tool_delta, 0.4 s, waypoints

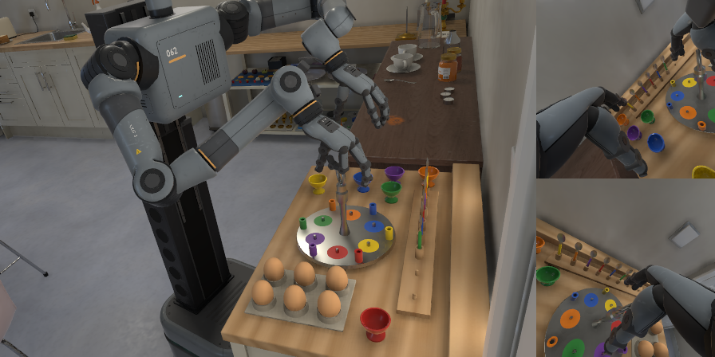R 93 479 816, 0 100 0, 78 -1 -62, 96, tips 17 -12 122, 29 104 124, 6 107 124, -13 39 69. L 164 443 1011, 0 100 0, -82 0 58, 96, tips 17 13 122, 29 -106 123, 6 -107 125, -18 -107 121. Base. Camera 655, -7 50 86, 99 14 0

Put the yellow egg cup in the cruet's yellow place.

R503496473t500505501i499497500m500494500r500502498 L478499499 B500500500
